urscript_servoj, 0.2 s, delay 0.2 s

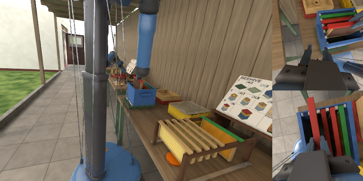R joints -36 4 103 10 -83 -22, 433 87 970, 22 37 -90, 86 -51 0, 19. L joints 35 0 109 41 -103 -75, 454 305 1011, 39 -50 -77, -79 -61 0, 36. Torso joints 809. Base. Camera -564 -690 1227, 75 59 -29, 64 -76 9
servoj([-0.6261, 0.0655, 1.8024, 0.1750, -1.4556, -0.3876]) # right
rq_move(202) # right
servoj([0.6143, 0.0058, 1.9079, 0.7156, -1.8045, -1.3103]) # left
rq_move(158) # left
set_torso([0.809])
set_base([0.000, 0.000, 0.0000])

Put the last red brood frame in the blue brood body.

servoj([-0.6285, 0.0496, 1.6484, 0.1784, -1.2874, -0.4151]) # right
rq_move(255) # right
servoj([0.6143, 0.0048, 1.9091, 0.7158, -1.8045, -1.3104]) # left
